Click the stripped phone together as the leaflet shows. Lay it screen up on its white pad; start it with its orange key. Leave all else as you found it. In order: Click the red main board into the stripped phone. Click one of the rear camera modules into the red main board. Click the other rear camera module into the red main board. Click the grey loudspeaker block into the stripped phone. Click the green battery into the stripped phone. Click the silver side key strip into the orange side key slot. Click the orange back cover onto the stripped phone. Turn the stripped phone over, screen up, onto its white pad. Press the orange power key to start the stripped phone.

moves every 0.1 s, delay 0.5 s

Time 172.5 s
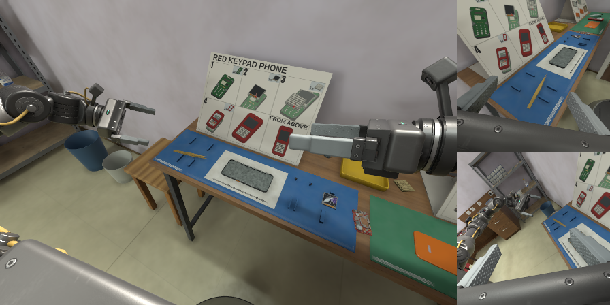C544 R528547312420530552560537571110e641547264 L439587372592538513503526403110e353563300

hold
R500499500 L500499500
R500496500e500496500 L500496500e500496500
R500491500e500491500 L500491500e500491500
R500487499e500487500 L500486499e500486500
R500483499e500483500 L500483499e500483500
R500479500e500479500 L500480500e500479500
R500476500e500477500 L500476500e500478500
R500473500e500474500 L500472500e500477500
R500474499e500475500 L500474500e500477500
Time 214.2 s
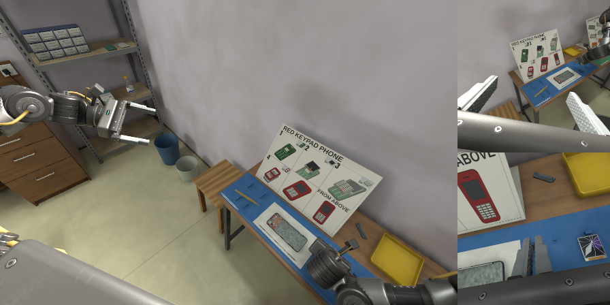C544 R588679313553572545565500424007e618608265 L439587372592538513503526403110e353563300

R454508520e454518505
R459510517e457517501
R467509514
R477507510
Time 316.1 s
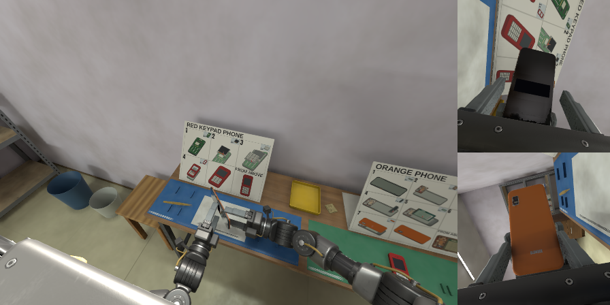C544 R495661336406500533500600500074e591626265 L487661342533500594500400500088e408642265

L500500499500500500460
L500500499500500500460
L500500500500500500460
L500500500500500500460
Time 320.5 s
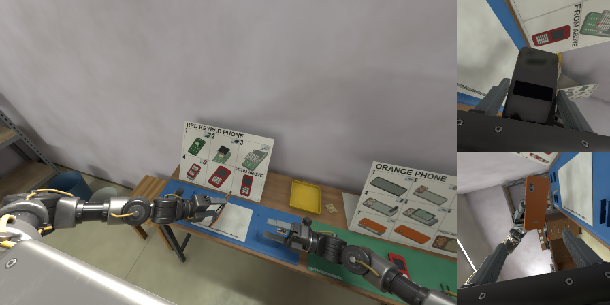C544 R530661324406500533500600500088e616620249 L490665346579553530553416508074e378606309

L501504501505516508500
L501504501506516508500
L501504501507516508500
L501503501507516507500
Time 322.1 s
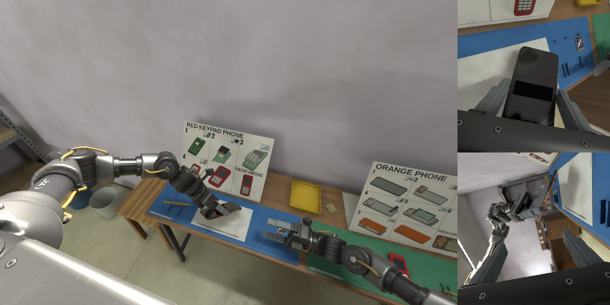C544 R530661324406500533500600500088e616620249 L491673348557582493551458425074e397593333

L500507501510515496500
L500507501509515495500e502499501
L500507501508516494500
L500506501508516494500
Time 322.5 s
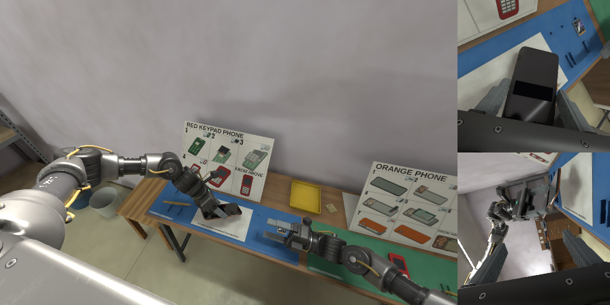C544 R530661324406500533500600500088e616620249 L492676348556583491532469410074e399593335

L501507500508515494500
L501507501507516493500
L500508501506515492500
L500509501505514492500
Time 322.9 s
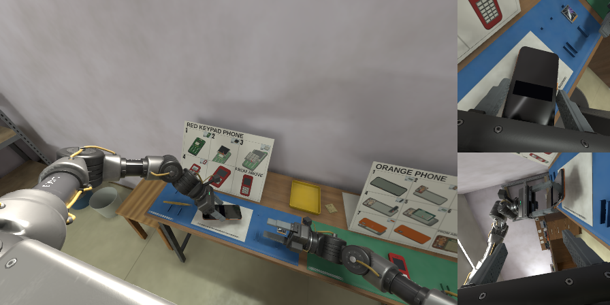C544 R530661324406500533500600500088e616620249 L492679349559580490508481402074e400593335

L500511500504511494500
L500511500503508496500
L501511500502505497500
L500510500501503499500
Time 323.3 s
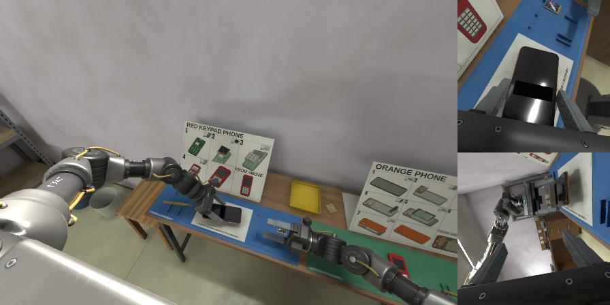C544 R530661324406500533500600500088e616620249 L492682349563576483483492402074e402594336

L500508500
L500505500
hold
hold
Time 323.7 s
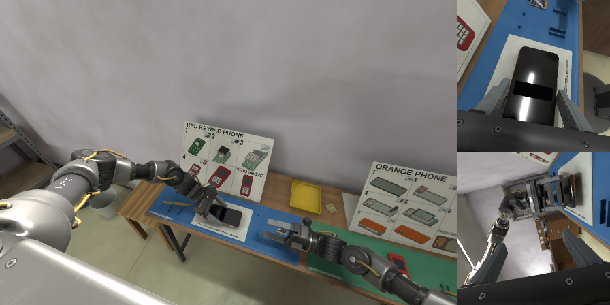C544 R530661324406500533500600500088e616620249 L492687349567571477468499405074e406597336

L500501500500500500510
L500501500500500500509
hold
hold
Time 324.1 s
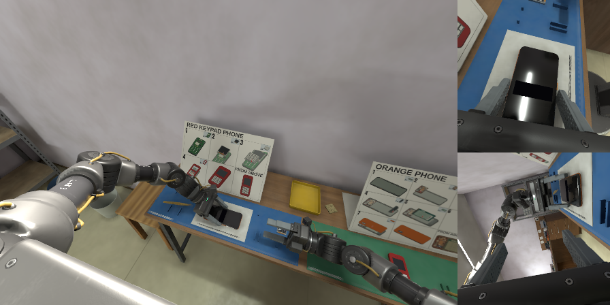C544 R530661324406500533500600500088e616620249 L493690350566571477467500406074e408598336

hold
L500501499
hold
hold
L502500498
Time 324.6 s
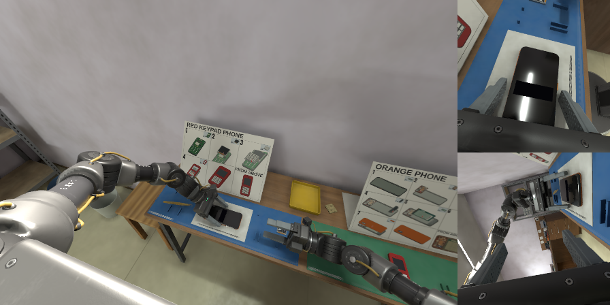C544 R530661324406500533500600500088e616620249 L493690350567571477467500406083e409598336

L505500497
L509500496500500500497
L511499496
L510499496
L507499498
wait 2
L499500500500500500497
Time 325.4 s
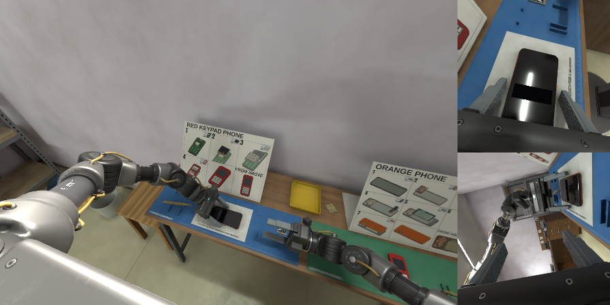C544 R530661324406500533500600500088e616620249 L494690349566571477467500406082e409599336

hold
hold
L500500500500500500497
hold
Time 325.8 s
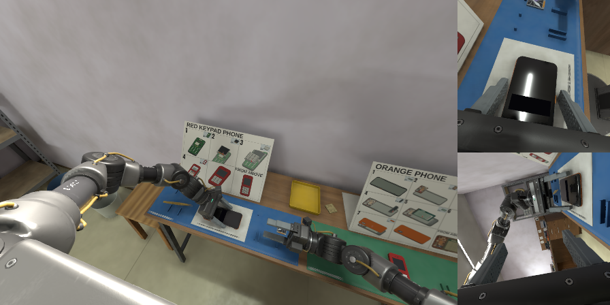C544 R530661324406500533500600500088e616620249 L497690348566571476467500406080e411599336

L500500500500500500497
hold
hold
hold
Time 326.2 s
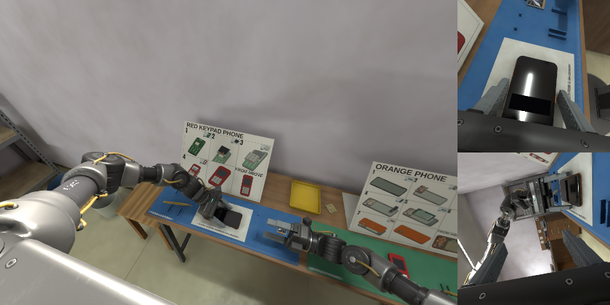C544 R530661324406500533500600500088e616620249 L497690348566571476467500406077e411599336

hold
hold
hold
hold
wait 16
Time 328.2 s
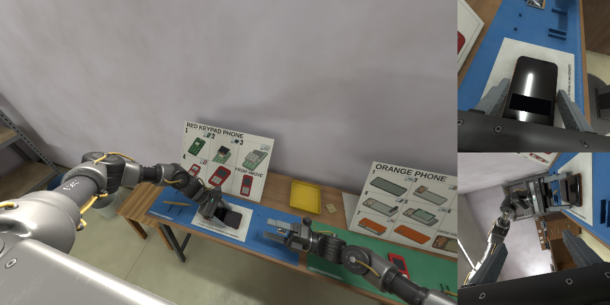C544 R530661324406500533500600500088e616620249 L497690348566571476467500406075e411599336

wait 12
L500500499500500500513
hold
hold
hold
L500498500
L500495500
L498490501
L496485501
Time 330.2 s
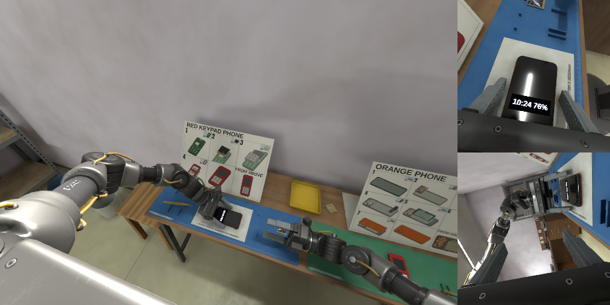C544 R530661324406500533500600500088e616620249 L497690348566571476467500406088e411599336

L492478503
L487472505
L481468506
L477466508
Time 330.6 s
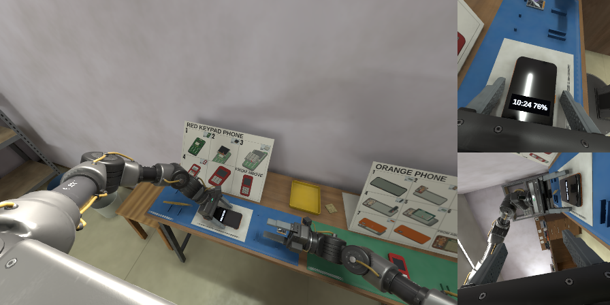C544 R530661324406500533500600500088e616620249 L497689348566571477467500406088e410599336

L476467508
L478471507
L483478505
L489485504
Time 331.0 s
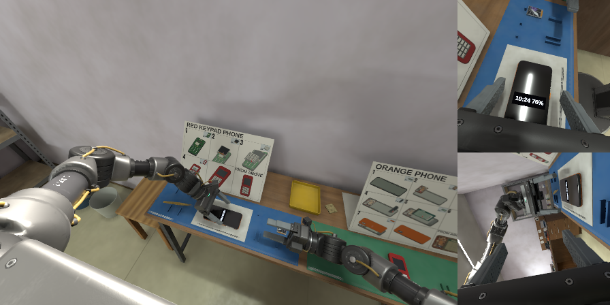C544 R530661324406500533500600500088e616620249 L494680349566571477467500406088e404593337

L494492502
hold
L499499501
hold
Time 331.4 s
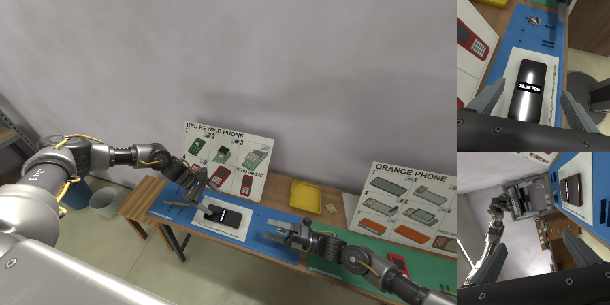C544 R530661324406500533500600500088e616620249 L484667352566571477467500406088e394584336

L500500500
hold
hold
hold
